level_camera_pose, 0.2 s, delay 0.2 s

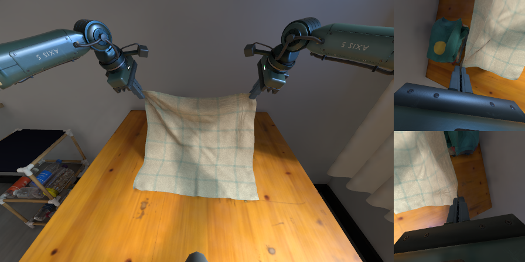R 189 223 515, -21 87 44, 9 -43 90, 2. L -192 227 527, 24 88 41, 2 42 -91, 2. Base. Head 0 36. Camera 1224, 0 59 81, 100 0 0
R547556379479587544509457590002 L452557382524588541502542409002 B500500500 E500500

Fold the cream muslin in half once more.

R547562386479587545509456589003 L453563389525587543502544410003
